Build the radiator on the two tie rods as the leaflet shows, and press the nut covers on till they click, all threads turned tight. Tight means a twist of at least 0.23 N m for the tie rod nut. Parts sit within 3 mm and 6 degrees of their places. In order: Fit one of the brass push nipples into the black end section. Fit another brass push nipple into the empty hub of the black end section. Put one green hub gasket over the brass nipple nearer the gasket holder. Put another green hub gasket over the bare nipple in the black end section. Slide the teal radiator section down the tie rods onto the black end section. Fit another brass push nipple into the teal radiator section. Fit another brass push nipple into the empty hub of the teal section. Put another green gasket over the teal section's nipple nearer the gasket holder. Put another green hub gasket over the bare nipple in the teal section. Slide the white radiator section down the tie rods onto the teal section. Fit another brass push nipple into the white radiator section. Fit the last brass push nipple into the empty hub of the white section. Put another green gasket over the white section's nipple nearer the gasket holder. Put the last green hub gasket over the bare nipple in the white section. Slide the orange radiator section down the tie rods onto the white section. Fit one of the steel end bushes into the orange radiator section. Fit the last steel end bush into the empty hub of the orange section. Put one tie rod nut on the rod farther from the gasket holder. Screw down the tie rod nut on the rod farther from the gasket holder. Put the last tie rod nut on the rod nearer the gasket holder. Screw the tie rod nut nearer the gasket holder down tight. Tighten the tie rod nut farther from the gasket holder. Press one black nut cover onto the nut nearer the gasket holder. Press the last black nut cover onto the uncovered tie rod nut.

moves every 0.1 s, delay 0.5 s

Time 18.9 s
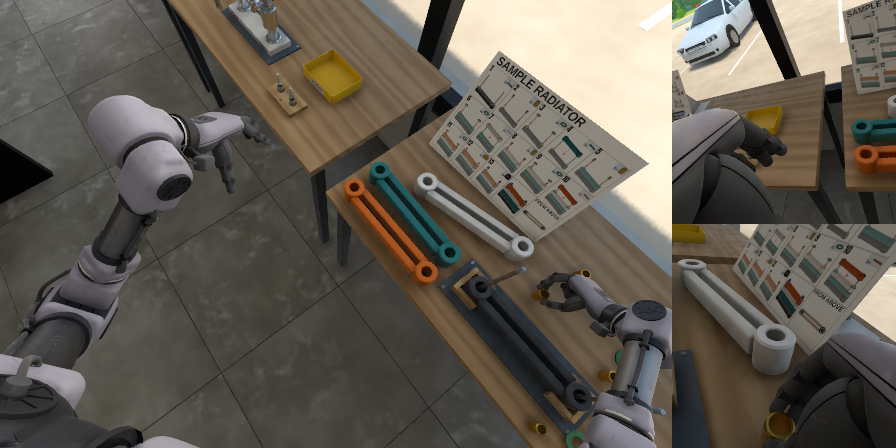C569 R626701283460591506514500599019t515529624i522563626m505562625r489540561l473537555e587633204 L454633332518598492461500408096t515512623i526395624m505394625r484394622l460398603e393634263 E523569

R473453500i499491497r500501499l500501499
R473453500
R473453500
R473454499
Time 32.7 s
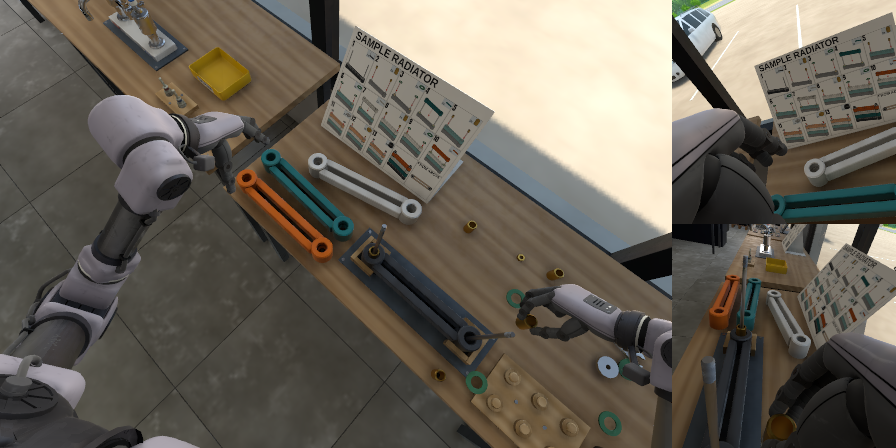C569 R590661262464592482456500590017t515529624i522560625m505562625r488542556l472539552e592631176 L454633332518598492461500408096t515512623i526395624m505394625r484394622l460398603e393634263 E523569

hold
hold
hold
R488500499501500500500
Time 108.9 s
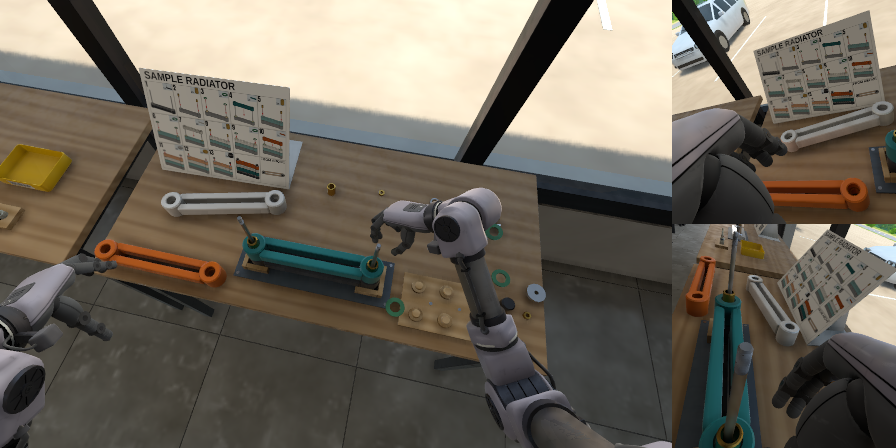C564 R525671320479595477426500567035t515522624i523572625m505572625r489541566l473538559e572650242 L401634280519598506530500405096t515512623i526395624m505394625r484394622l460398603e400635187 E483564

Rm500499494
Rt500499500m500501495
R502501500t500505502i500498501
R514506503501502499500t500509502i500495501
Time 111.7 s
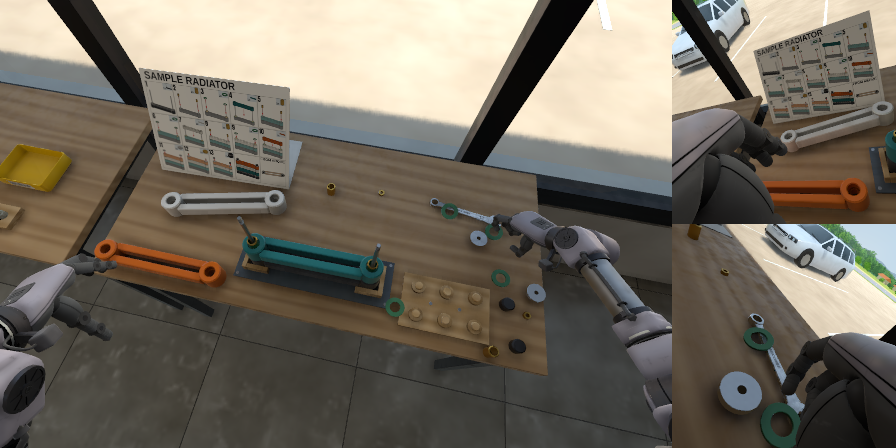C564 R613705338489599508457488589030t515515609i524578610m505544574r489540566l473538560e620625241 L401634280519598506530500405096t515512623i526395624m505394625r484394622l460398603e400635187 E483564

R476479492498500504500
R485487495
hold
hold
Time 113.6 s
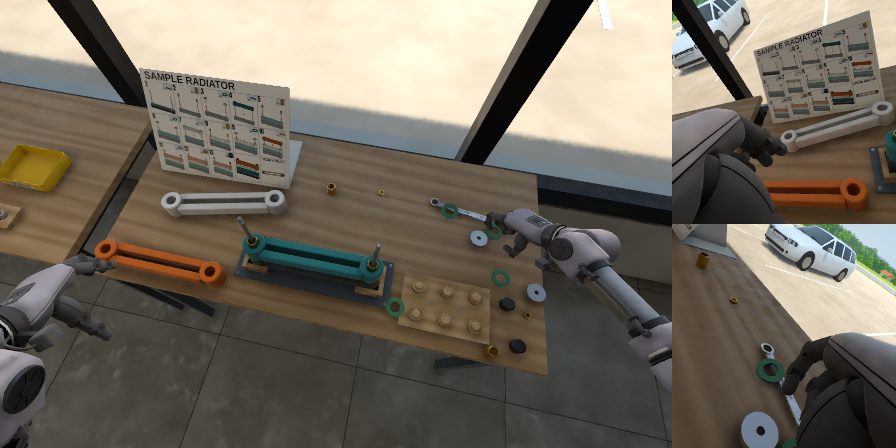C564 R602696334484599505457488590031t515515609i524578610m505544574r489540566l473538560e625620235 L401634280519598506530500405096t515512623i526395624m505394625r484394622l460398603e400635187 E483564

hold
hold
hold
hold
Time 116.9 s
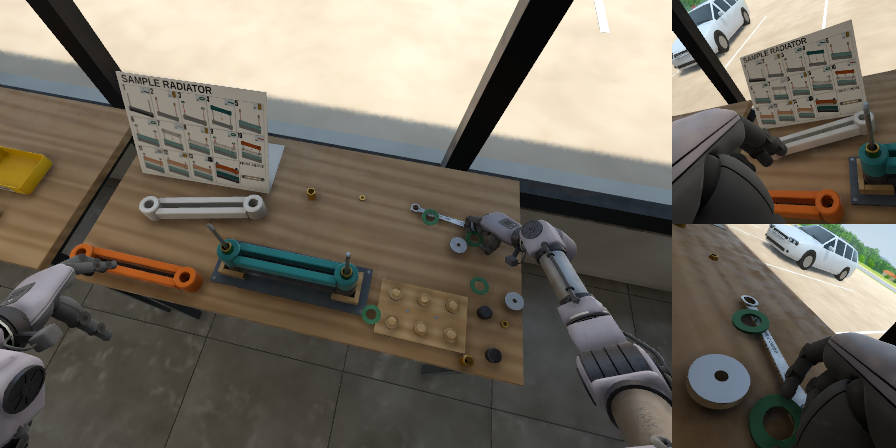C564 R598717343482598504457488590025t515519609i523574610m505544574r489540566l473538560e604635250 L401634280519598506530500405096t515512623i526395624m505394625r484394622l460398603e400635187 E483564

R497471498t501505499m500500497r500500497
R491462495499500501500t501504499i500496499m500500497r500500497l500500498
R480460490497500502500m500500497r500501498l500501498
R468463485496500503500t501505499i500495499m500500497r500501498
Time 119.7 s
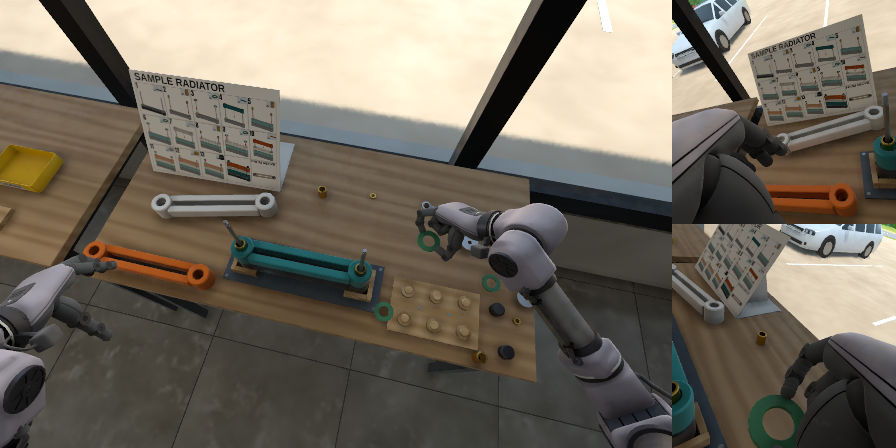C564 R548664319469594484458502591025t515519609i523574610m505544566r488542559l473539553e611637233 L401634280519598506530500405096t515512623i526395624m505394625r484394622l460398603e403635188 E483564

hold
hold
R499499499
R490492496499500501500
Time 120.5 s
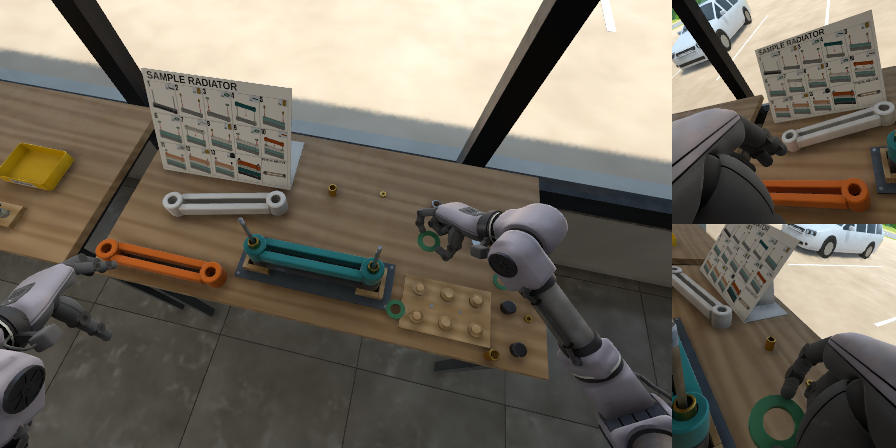C564 R548664319470594484458502591024t515519609i523574610m505544566r488542559l473539553e608637232 L401634280519598506530500405096t515512623i526395624m505394625r484394622l460398603e400635187 E483564

R477482489497500501500t501505499i499495498r500500499
R488490494498499501500t501506499i499494498m500501498l500501499
Rt501505499i499495498r500501498
Rt501504499i500496499r500500499
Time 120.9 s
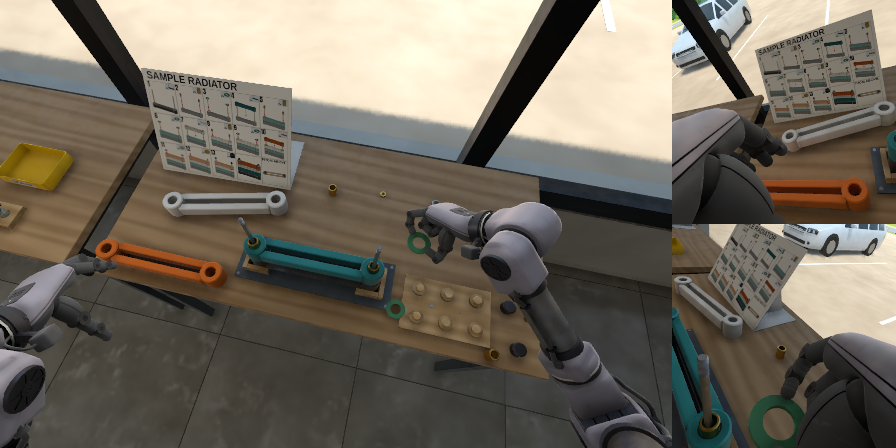C564 R539657314467593482458503591024t515519609i523574610m505544566r488542559l473539553e601642233 L401634280519598506530500405096t515512623i526395624m505394625r484394622l460398603e400635187 E483564

R500500500m500500501r500500501l500500501
R497500500l500499501
R488499501m500499502l500499501
R477500501
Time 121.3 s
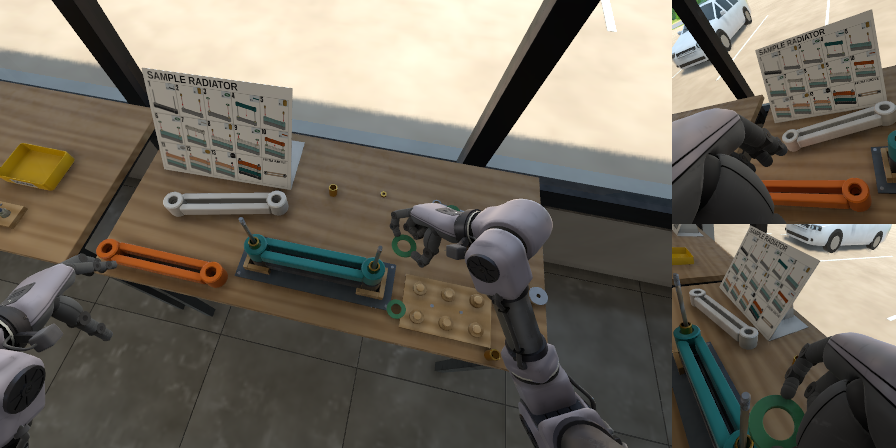C564 R531651310466591478458506590025t515519609i523574610m505545565r488542558l472540552e585648235 L401634280519598506530500405096t515512623i526395624m505394625r484394622l460398603e400635187 E483564

R471503501
R475508500
R486516500
R495525500
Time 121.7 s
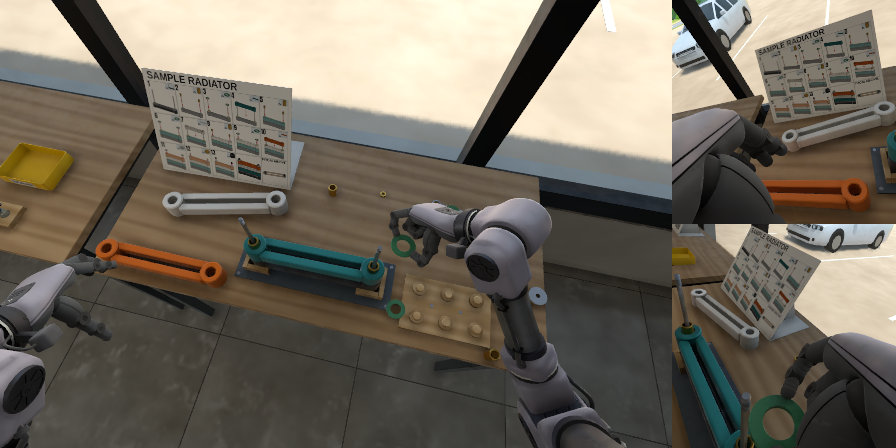C564 R530651311466591478458506590025t515519609i523574610m505544565r488542559l472539553e584648235 L401634280519598506530500405096t515512623i526395624m505394625r484394622l460398603e400635187 E483564

R500538500
R501547501
R501551501
R501549501t501505499i499495498
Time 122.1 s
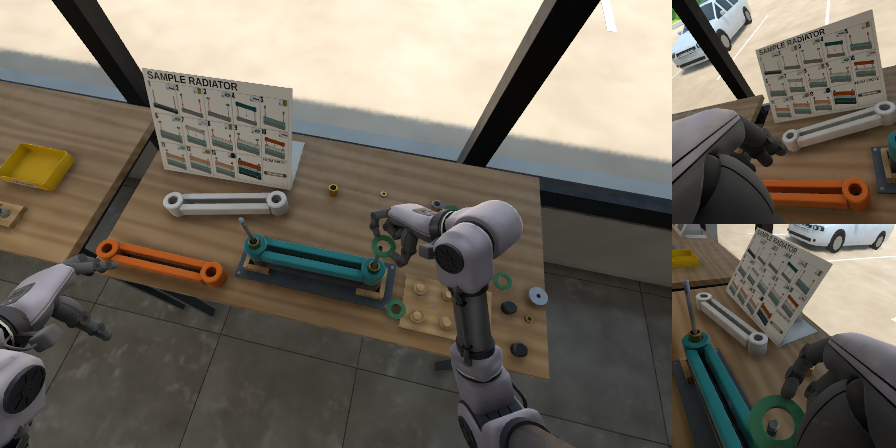C564 R520653311465591478458506590024t515519609i523574610m505544566r488542559l473539553e561652234 L401634280519598506530500405096t515512623i526395624m505394625r484394622l460398603e400635187 E483564

R501537500m500501499r500500499l500501499
R501524500t501506499i499494498m500501498r500500498
R500515500t501507499i499493498m500501497r500501498l500501498
R500512500t501505499i499495498
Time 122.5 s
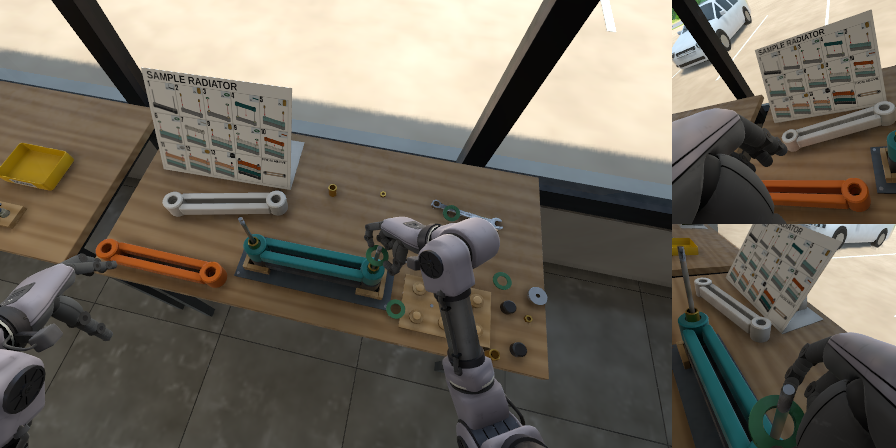C564 R520669311466591477457506590024t515519609i523574610m505544567r488542559l473539553e559653227 L401634280519598506530500405096t515512623i526395624m505394625r484394622l460398603e400635187 E483564

R500512499t501504499i500496499m500499500r500500501l500499500
R500511499m500499502l500499501
R499507499r500499502l500499502
R499502499m500500502
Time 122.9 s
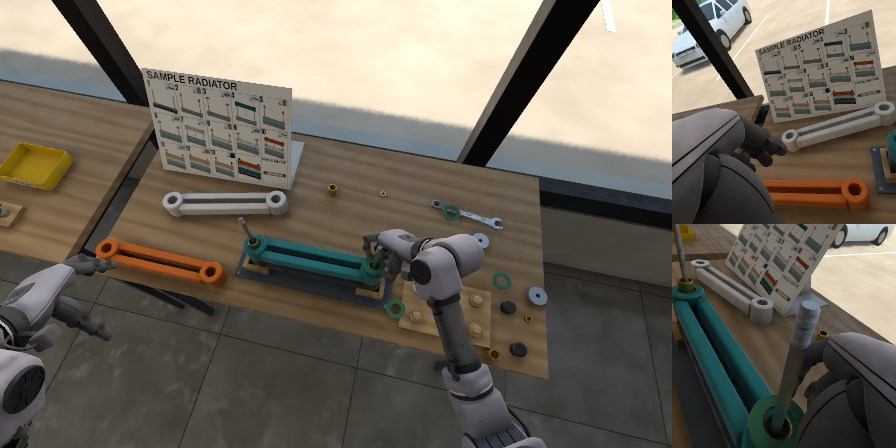C564 R520683311466591478457506590025t515519609i523574610m505545565r488542557l472540552e561653222 L401634280519598506530500405096t515512623i526395624m505394625r484394622l460398603e400635187 E483564

hold
hold
Rt501503499i500497499
R500499500t500501500i500499500
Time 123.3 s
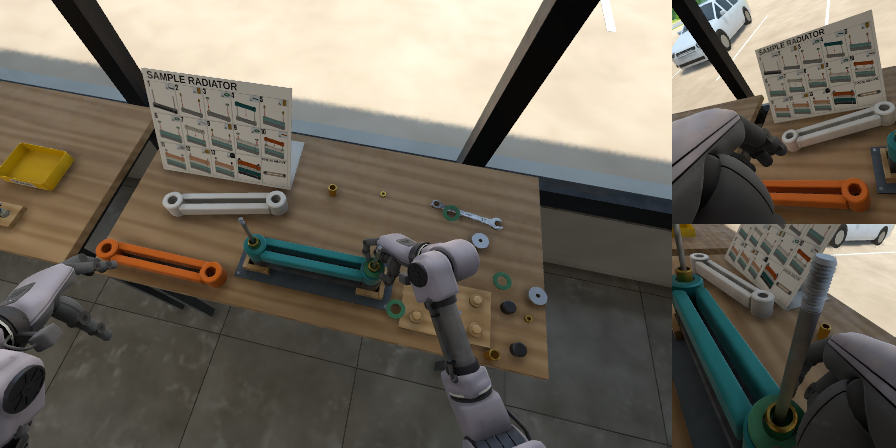C564 R520688311466591478458506590025t515519609i523574610m505544565r488542558l473539553e561653221 L401634280519598506530500405096t515512623i526395624m505394625r484394622l460398603e400635187 E483564

R500498500t500499500i500501500
R500496501
R501491501t500498500i500501500
R504485503t500496500i500503500m500500503r500499503l500499502
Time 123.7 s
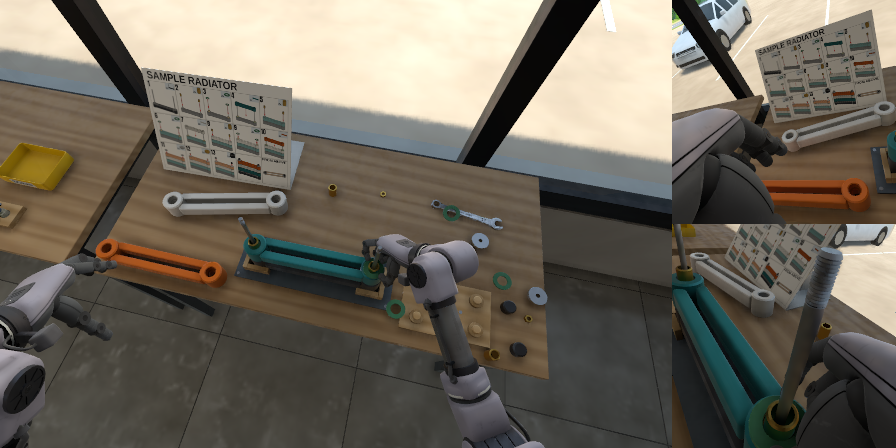C564 R520688311466591478458506590024t515519609i523574610m505544566r488542559l473539553e561653221 L401634280519598506530500405096t515512623i526395624m505394625r484394622l460398603e400635187 E483564

R515479509500501500500m500499505r500499505l500499504
R526475517500502500500t500498500m500500506r500499505l500499505
R532484521501508500500m500500504r500499504
R531494522502514501500l500500502
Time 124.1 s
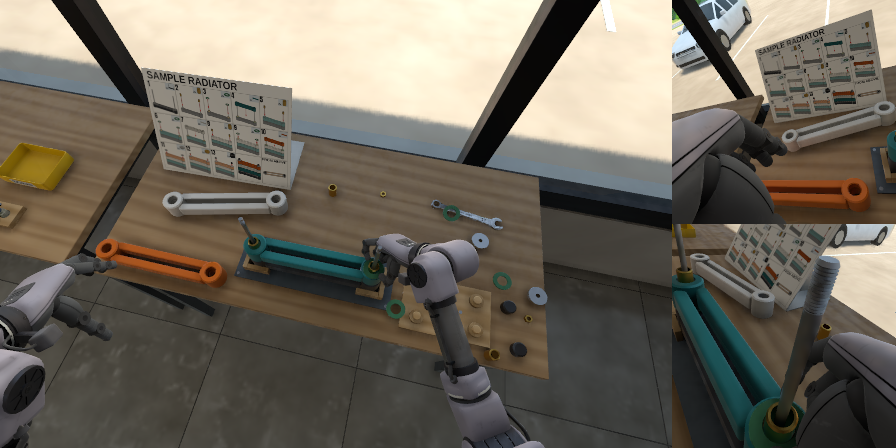C564 R520687311466591478458506590026t515519609i523574610m505544566r488542559l473539553e561653221 L401634280519598506530500405096t515512623i526395624m505394625r484394622l460398603e400635187 E483564

R526506518502517501500m500500501
R522510516503518501500m500500501
R520513516503519500500
R520513516503519500500
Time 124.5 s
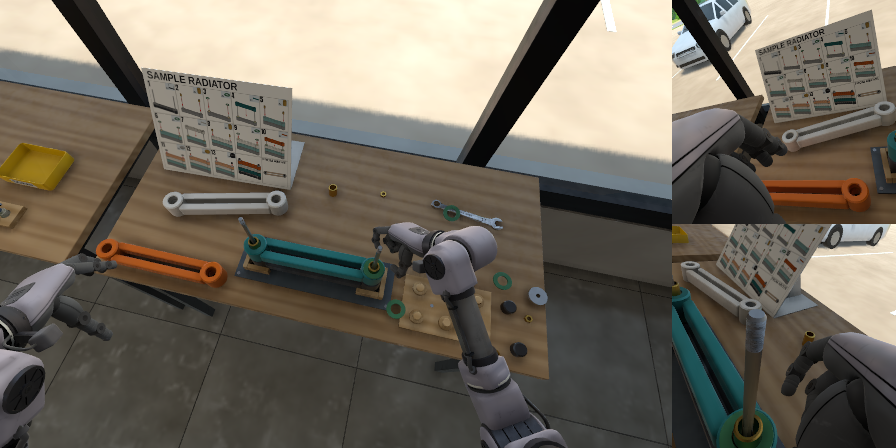C564 R527678316465591479460506591030t515515609i524577610m505543572r489540564l473538558e568653226 L401634280519598506530500405096t515512623i526395624m505394625r484394622l460398603e400635187 E483564

R519513516503519501500
R519513515503519501500
R519513515503519500500
R518512515503519500500
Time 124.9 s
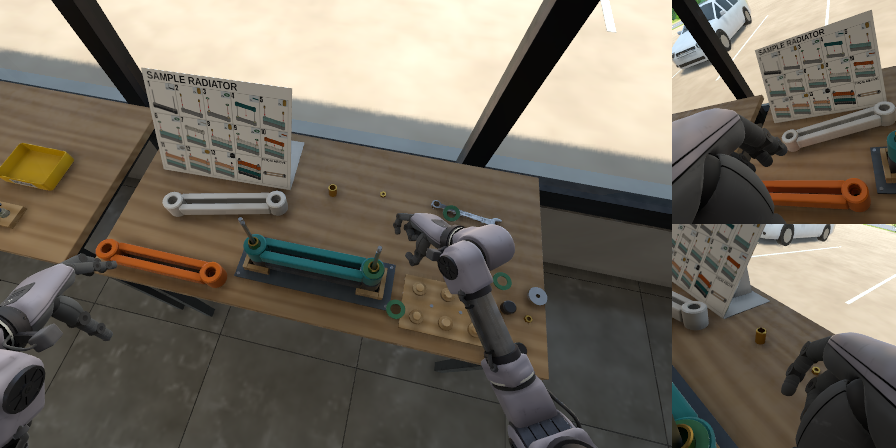C564 R537680324460591491483502598030t515515609i524577610m505543574r489540566l473538559e579651226 L401634280519598506530500405096t515512623i526395624m505394625r484394622l460398603e400635187 E483564

R519512516503520500500
R519513516503520500500
R518513515503519500500
R518513515503519501500
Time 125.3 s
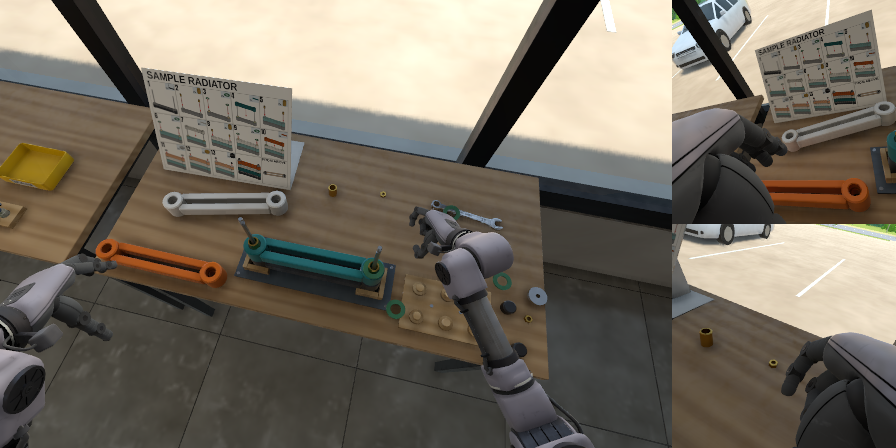C564 R546686332459591507513498599030t515515609i524577610m505543574r489540566l473538559e579651224 L401634280519598506530500405096t515512623i526395624m505394625r484394622l460398603e400635187 E483564

R518513516503519501500
R519513517502519500500
R518512516502519500500
R518512516503519500500
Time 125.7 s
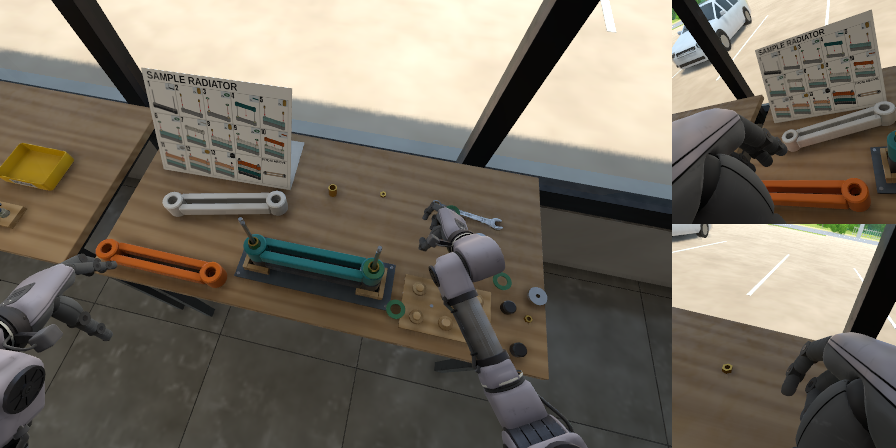C564 R554691339462590521539495592030t515515609i524577610m505543574r489540566l473538559e576651225 L401634280519598506530500405096t515512623i526395624m505394625r484394622l460398603e400635187 E483564

R518513515503519501500
R518513516503519501500
R518512517503519500500
R518511516502519500500
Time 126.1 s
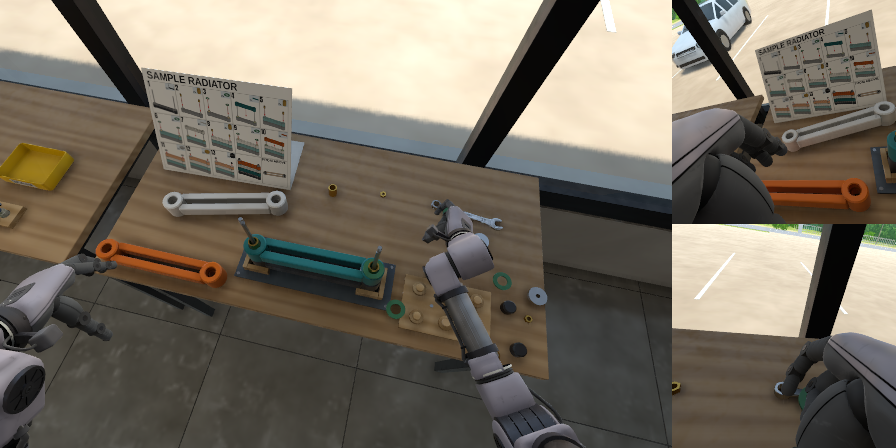C564 R562696345467589532560493580030t515515609i524577610m505543574r489540566l473538559e574652228 L401634280519598506530500405096t515512623i526395624m505394625r484394622l460398603e400635187 E483564

R515509513502516501500
R512508511502513500500
R507505506501507500500
hold
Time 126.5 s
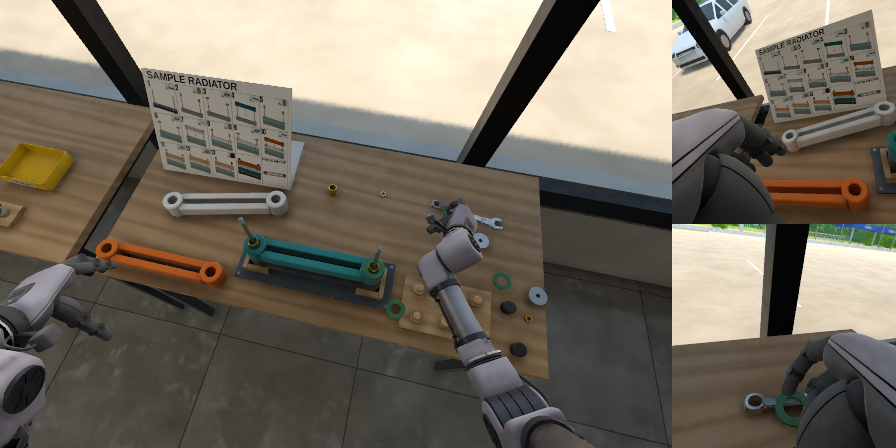C564 R569701352476587543579491561030t515515609i524577610m505543574r489540566l473538559e570651235 L401634280519598506530500405096t515512623i526395624m505394625r484394622l460398603e400635187 E483564

hold
hold
R505504502499506500500
R510509505497512500500
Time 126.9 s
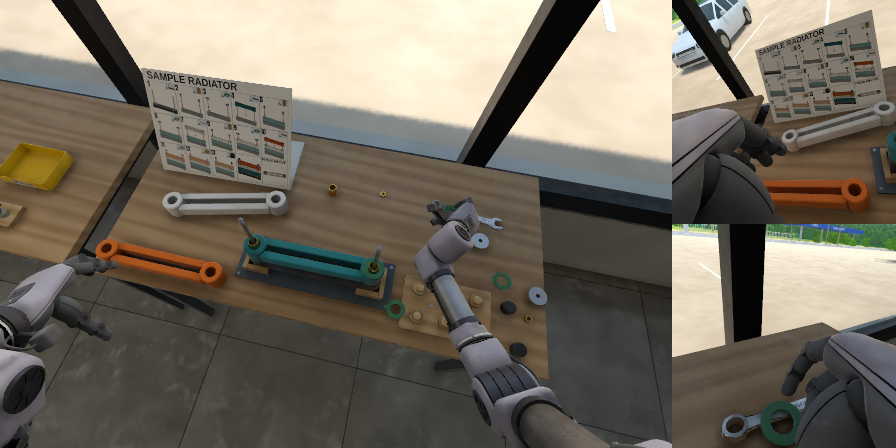C564 R576704358486586550590490542030t515515609i524577610m505543574r489540566l473538559e567650244 L401634280519598506530500405096t515512623i526395624m505394625r484394622l460398603e400635187 E483564

R512512507496515500500
R513514508495516500500
R511517506496513500500
R507519506497508500500
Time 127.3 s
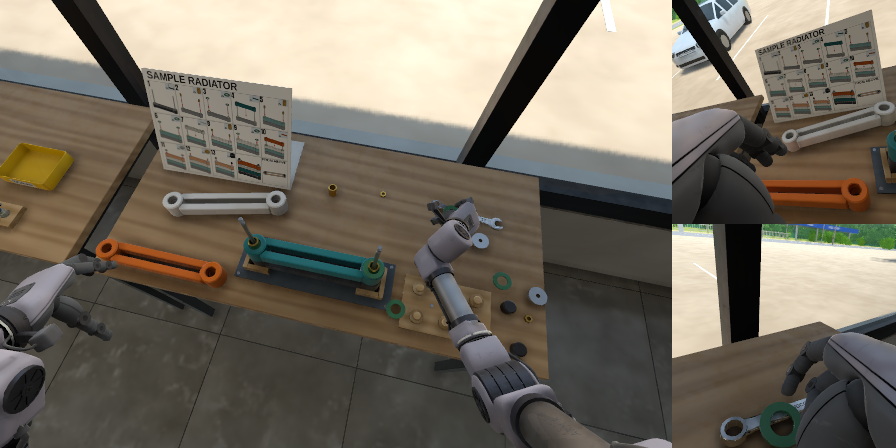C564 R576705358486586550590490541030t515515609i524577610m505543574r489540566l473538559e567650244 L401634280519598506530500405096t515512623i526395624m505394625r484394622l460398603e400635187 E483564

R504519504
R502514504
R501508502
hold
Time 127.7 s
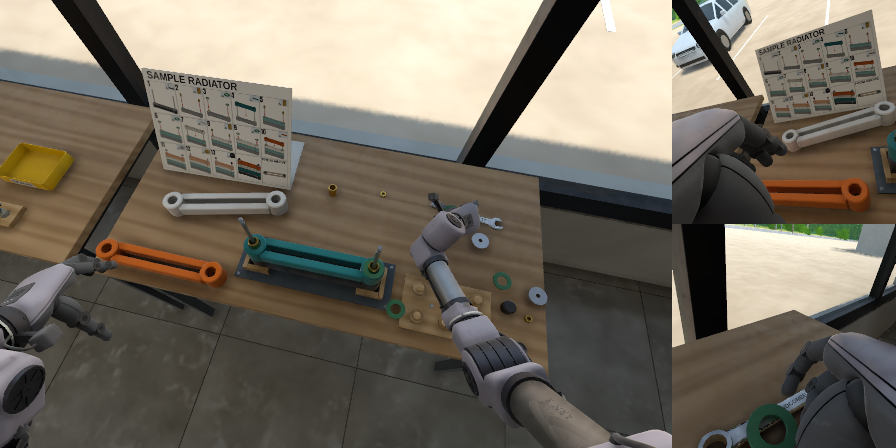C564 R582710361496588547597492522030t515515609i524577610m505543574r489540566l473538559e563647254 L401634280519598506530500405096t515512623i526395624m505394625r484394622l460398603e400635187 E483564

hold
Rt500502500i500499500
Rt500505500i500495500
hold
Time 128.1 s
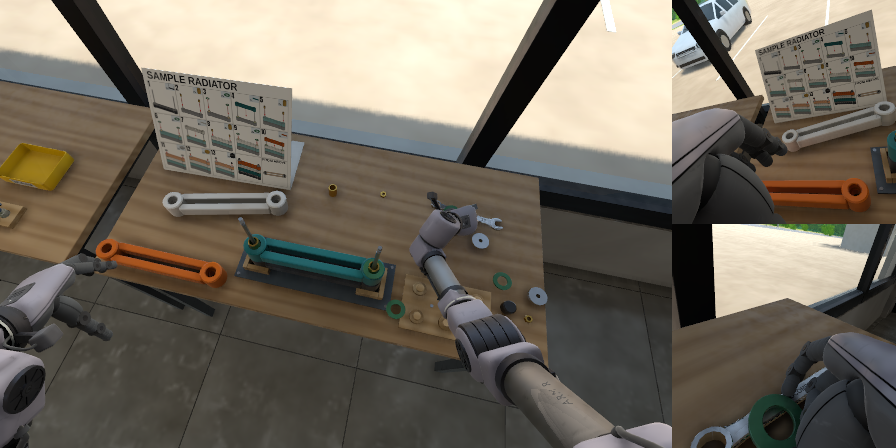C564 R583717363499589545598493517030t515515609i524577610m505543574r489540566l473538559e561643262 L401634280519598506530500405096t515512623i526395624m505394625r484394622l460398603e400635187 E483564

Rt500501499i500499499
Rt501503499i500498498m500500498r500500499l500500499
Ri500497498m500500497r500500497l500500497
R500499500t500506499i499494499m500500497
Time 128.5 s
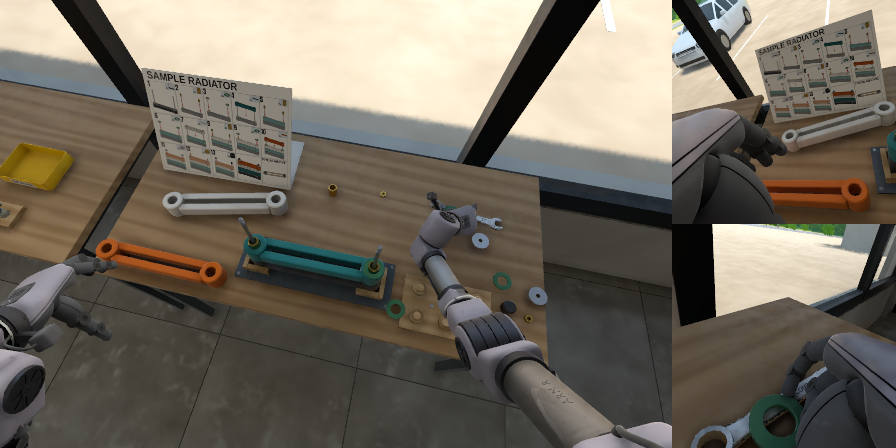C564 R583717363498589545598493518028t515517609i524576610m505543574r489540566l473538559e561643263 L401634280519598506530500405096t515512623i526395624m505394625r484394622l460398603e400635187 E483564

R500492500m500500497r500500497l500500498
R500484500t500507499i499493499m500500497r500500497l500500498
R500472499500499500500t501507499i499492498m500500497l500500498
R499463498500497500500m500500497r500500497l500500498
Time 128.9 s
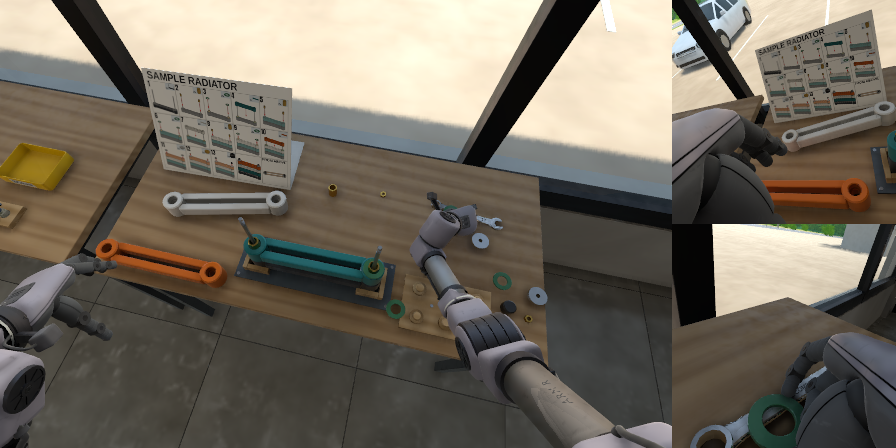C564 R583717363499589545598493518027t516518608i524576609m505544573r489540565l473538559e561643263 L401634280519598506530500405096t515512623i526395624m505394625r484394622l460398603e400635187 E483564

R497459494499492501500m500500497l500501498
R496457490498486501500m500500497r500501497l500501498
R495460487498482501500
R494461486498481501500m500501498l500501498
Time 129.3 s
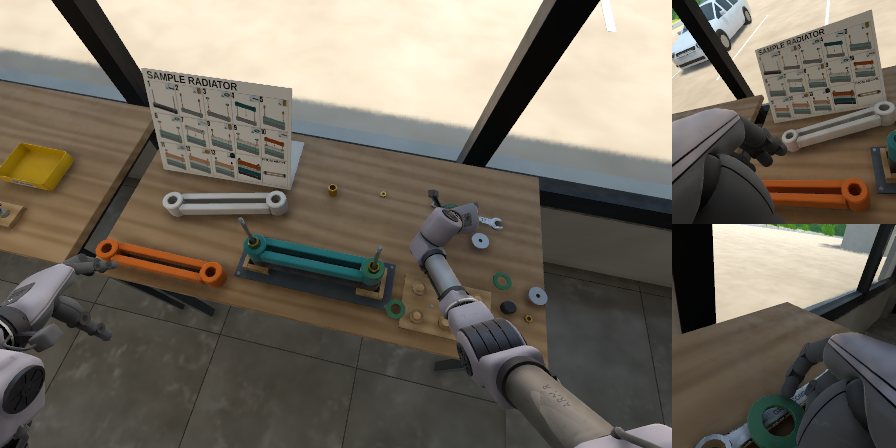C564 R583711362498589545598493518026t515518608i523575610m505544568r489540561l473538555e562645259 L401634280519598506530500405096t515512623i526395624m505394625r484394622l460398603e400635187 E483564

R494463487498481501500m500501498r500501499
R494463488497482502500
R494463488497482502500
R493462488498481501500r500501499l500501500
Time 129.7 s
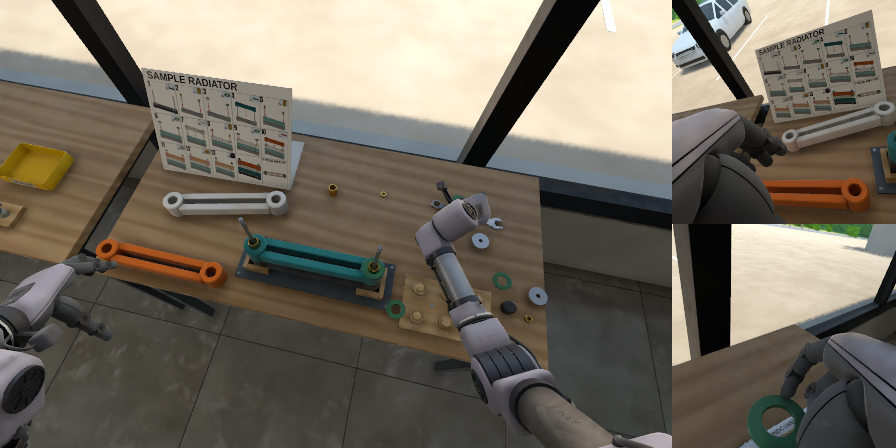C564 R582696359491590543595494532026t515519608i523575610m505544565r488541558l473539553e567648251 L401634280519598506530500405096t515512623i526395624m505394625r484394622l460398603e400635187 E483564

R494462487498481501500
R494462487498481502500
R494462488497481502500
R494463488497481502500
